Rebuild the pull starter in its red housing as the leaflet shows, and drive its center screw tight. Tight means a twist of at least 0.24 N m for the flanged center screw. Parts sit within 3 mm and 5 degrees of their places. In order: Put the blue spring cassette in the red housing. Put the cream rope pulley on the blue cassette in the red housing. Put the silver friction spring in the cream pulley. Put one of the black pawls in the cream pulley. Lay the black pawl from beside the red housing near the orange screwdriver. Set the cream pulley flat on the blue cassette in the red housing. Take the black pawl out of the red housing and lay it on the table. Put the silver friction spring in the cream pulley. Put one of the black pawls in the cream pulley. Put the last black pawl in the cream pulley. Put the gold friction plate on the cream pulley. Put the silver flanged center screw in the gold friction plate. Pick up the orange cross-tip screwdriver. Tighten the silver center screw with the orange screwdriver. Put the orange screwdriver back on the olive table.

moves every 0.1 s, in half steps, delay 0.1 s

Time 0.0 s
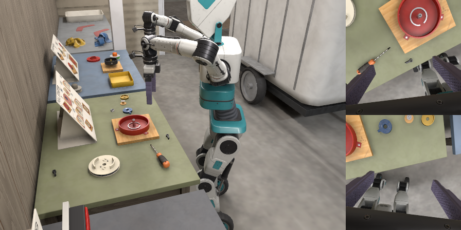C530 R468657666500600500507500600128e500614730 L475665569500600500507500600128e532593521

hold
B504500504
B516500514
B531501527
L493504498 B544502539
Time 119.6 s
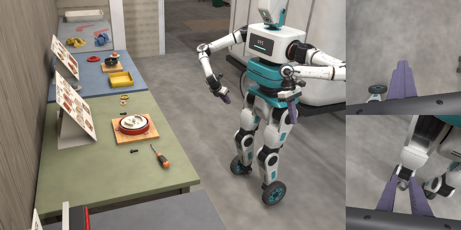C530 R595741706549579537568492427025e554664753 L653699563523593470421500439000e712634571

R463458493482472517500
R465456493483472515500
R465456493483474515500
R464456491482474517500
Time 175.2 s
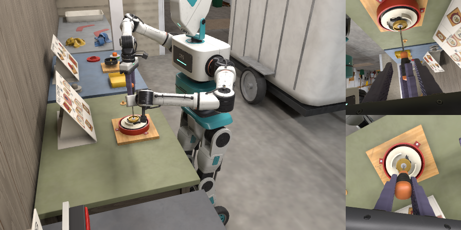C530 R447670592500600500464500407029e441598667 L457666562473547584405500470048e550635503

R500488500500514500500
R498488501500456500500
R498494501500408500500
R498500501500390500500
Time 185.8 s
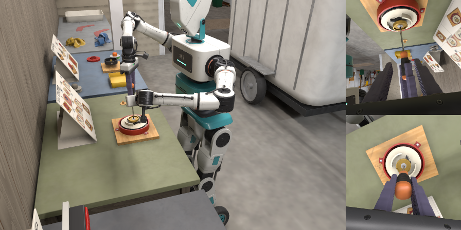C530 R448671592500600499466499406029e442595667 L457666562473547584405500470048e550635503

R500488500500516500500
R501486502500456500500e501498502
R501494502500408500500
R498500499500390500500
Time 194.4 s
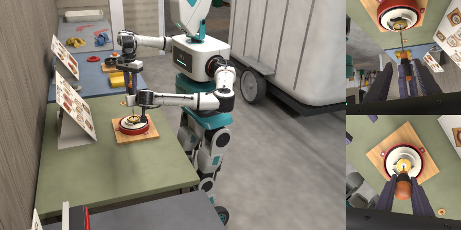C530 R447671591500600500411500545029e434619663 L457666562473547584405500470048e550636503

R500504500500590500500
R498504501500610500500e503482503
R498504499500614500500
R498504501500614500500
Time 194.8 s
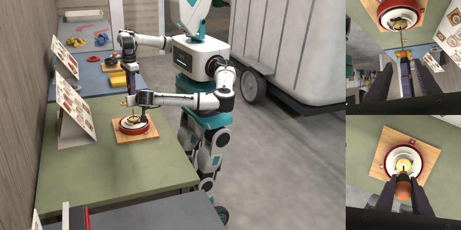C530 R447671591500600500469500595029e434616664 L457666562473547584405500470048e550635503

R498504501500614500500
R498504501500614500500
R498504501500614500500
R498504501500614500500
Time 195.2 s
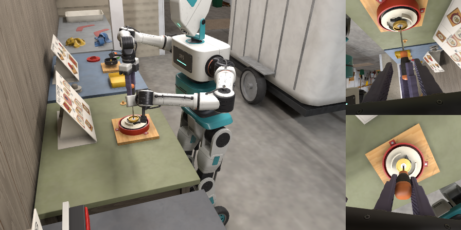C530 R447671591500600500543500590029e435614664 L457666562473547584405500470048e550636503

R498504501500616500500e505478505
R500504500500616500500
R501504502500614500500
R501504502499614502500
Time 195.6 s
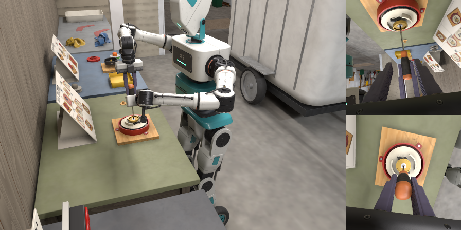C530 R447671591500600500597500524029e436610665 L457666562473547584405500470048e550635503

R500504500500614500500
R500504500500614500500
R500504500500614500500
R500504500500614500500
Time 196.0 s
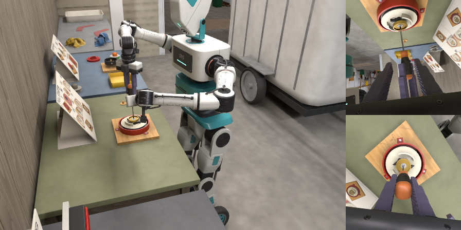C530 R447671591500600500581500442029e437606666 L457666562473547584405500470048e550635503

R500504500501614502500e511474503
R502504499501614502500
R500504500501614502500
R500504500500612500500
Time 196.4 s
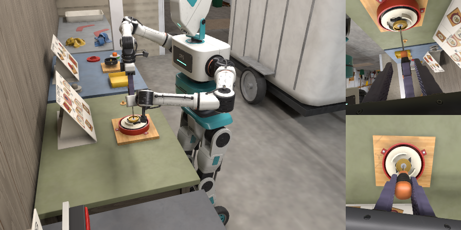C530 R447671591500600500507500400029e439601666 L457666562473547584405500470048e550635503

R500502500500606500500
R500494500501566502500
R500486500501514502500
R500486500501454502500e502498499
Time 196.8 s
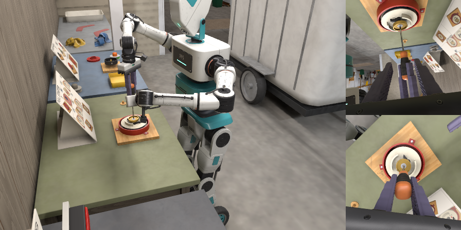C530 R447671591500600500449500414029e441597666 L457666562474547584405500470048e550635503

R500494500500408500500e494512500
R500500500500390500500
R498500501500388500500
R498500501500386500500
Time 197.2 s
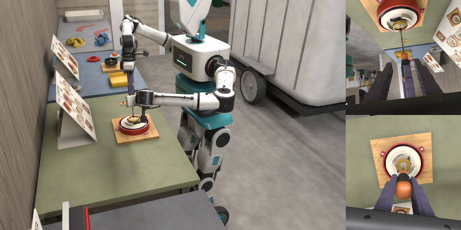C530 R447669592500600500514500401029e440599666 L457666562474547584405500470048e550636503

R498500499500386500500
R498500499500388500500
R500500500500388500500
R500500500500386500500
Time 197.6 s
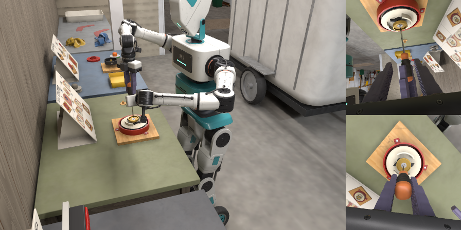C530 R447669591500600500585500447029e438605666 L457666562473547584405500470048e550636503

R500500500500386500500e495514497
R499500498500386500500
R499500498500386500500
R499500498500386500500
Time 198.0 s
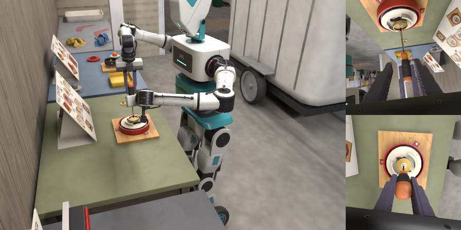C530 R447669591500600500595500531029e436609665 L457666562473547584405500470048e550636503

R500500500500388500500
R502500499500388500500
R502498499500386500500
R502500499500386500500
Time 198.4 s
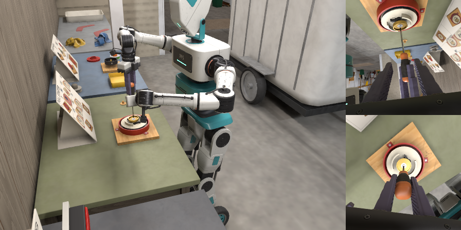C530 R447669591500600500527500596029e435615664 L457666562473547584405500470048e550636503

R502500499502386499500e499508496
R502500499502386501500
R500500500501386502500
R500500500500386500500
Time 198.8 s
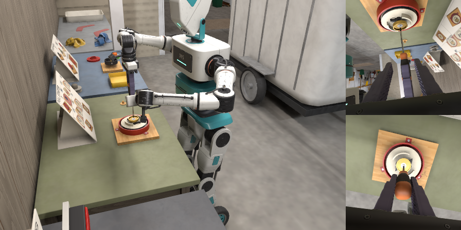C530 R447669591500600500453500588029e434616663 L457666562473547584405500470048e550635503

R500500500500394500500
R502500499500434500500
hold
hold
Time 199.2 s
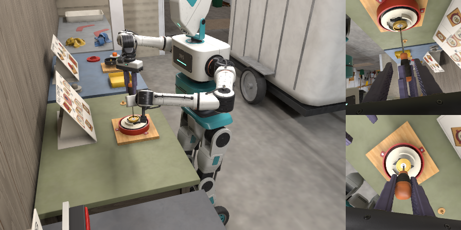C530 R447669591500600500411500545029e434619663 L457666562474547584405500470048e550635503

R500498500500500500500
hold
R500502500
R500510500
R501516502
hold
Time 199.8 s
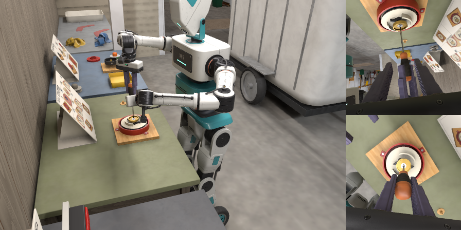C530 R448670591500600500410500544029e434619663 L457666562473547584405500470048e550635503

R500504500
hold
hold
R498504501499544498500
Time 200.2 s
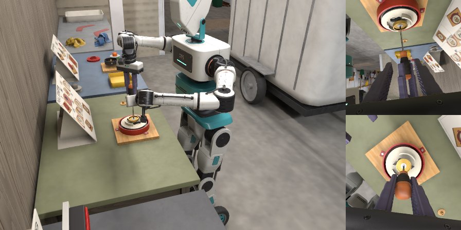C530 R448671591500600500410500545029e434620663 L457666562473547584405500470048e550635503

R498504501499590498500
R498504501500606500500
R498504501500606500500e503484503
R498504501500606500500
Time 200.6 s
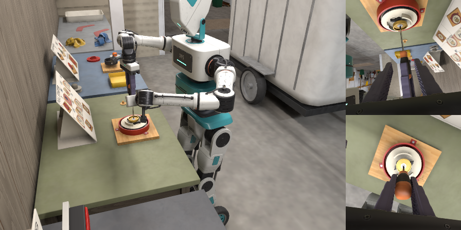C530 R447671591500600500454500589029e434619664 L457666562473547584405500470048e550635503

R498504501500608500500
R498504501500608500500
R498504501500608500500
R498504501500608500500
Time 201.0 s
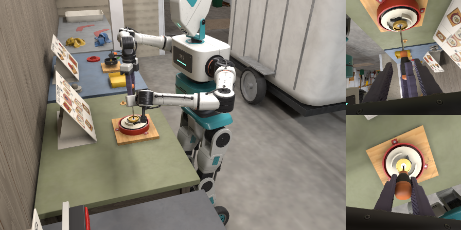C530 R447671591500600500543500590029e434615665 L457666562473547584405500470048e550636503

R498504501500606500500
R499504502500606500500e504480505
R499504502500608500500
R501504502500608500500
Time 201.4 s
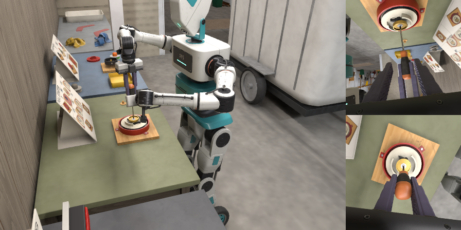C530 R447671591500600500591500541029e435612665 L457666562473547584405500470048e550635503

R500504500500606500500
R500504500500608500500
R500504500500608500500
R500504500500600500500e508480500
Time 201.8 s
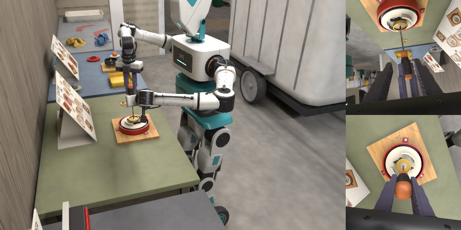C530 R447671592500600500593500462029e436609666 L457666562473547584405500470048e550635503

R500504500500588500500
R500504500500564500500
R500500500500478500500
hold
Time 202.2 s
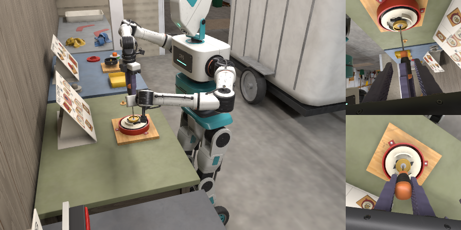C530 R447671592500600499566499425029e437606666 L457666562473547584405500470048e550636503

hold
hold
hold
R498502501502530501500
R498504501502556501500
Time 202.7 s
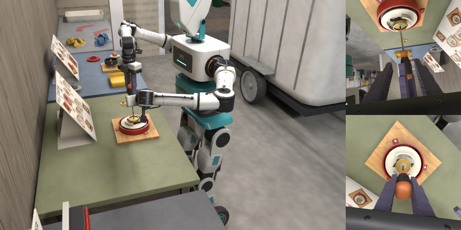C530 R447671592500600499576499435029e437607666 L457666562473547584405500470048e550636503

R498504501502540501500
R499504502501516502500
hold
hold
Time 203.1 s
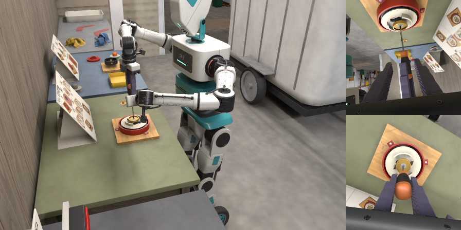C530 R448671592500600500559500419029e437605666 L457666562473547584405500470048e550635503

R496500501502502499500
R496496501502494499500
R498490501502492501500
R499484502501492502500
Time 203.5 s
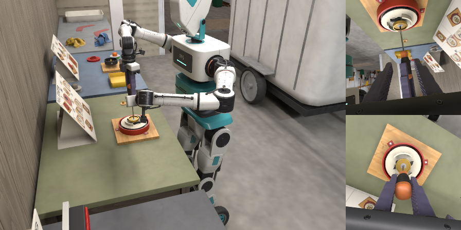C530 R447671592501600500560499420029e437606666 L457666562474547584405500470048e550636503

R500488500
R500496500
hold
hold
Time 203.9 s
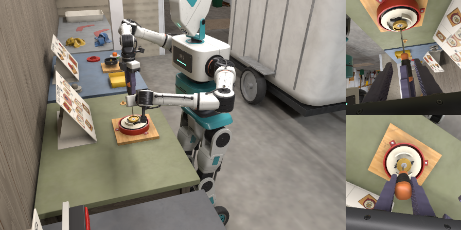C530 R447669592500600500563500422029e438605666 L457666562474547584405500470048e550636503

R500496500502482501500
R498494501505460505500
R497492503506440509500
R497490503506426509500
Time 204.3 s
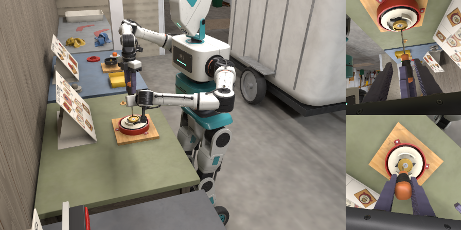C530 R447668592497600502577504437029e438605665 L457666562473547584405500470048e550635503

R495488505505422511500
R495490505503422512500
R493490506501420512500e496494518
R493494506501420512500e494496524
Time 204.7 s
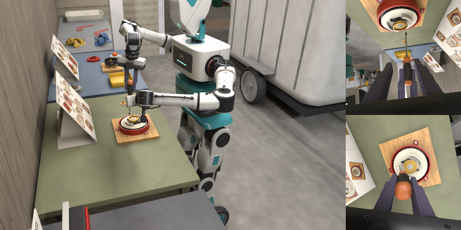C530 R446666593487599501599513492029e438605665 L457666562473547584405500470048e550636503

R493494506499420511500
R495496504496420509500
R495496505494422510500
R497498505492422510500
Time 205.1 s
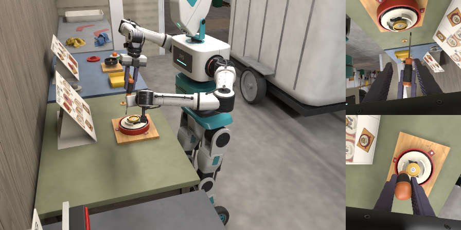C530 R444665594481598489584522550029e436606672 L457666562473547584405500470048e550635503

R499500504492420508500
R499500504491420506500 L497500505
R501502504491420505500 L490502532
R504504505488420503500e490538555 L481502561
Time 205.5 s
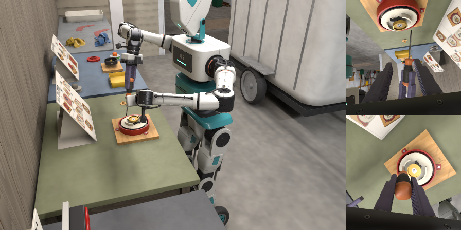C530 R444665595488595472539531587029e432612684 L456666563473547584405500470048e550635503

R504506505488420501500 L479500574
R505506503488424501500 L479500574
R506508500492440500500 L478506572
R504506499494458500500 L478514570
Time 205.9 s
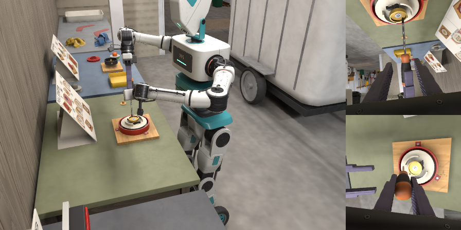C530 R445666596507592461485540591029e430622694 L451666579474547584405500470048e543635505

R502502499496478499500 L479524568e461500510
L481530561
R501498502500498500500 L485524545
R502498499 L491516527
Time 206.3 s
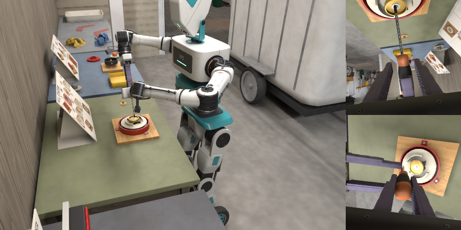C530 R445667596513591460473542587029e429626695 L447672593474547584405500470048e535636507

L497508513
hold
L500500500
hold
L500500500500500500460
L500500500500500500460
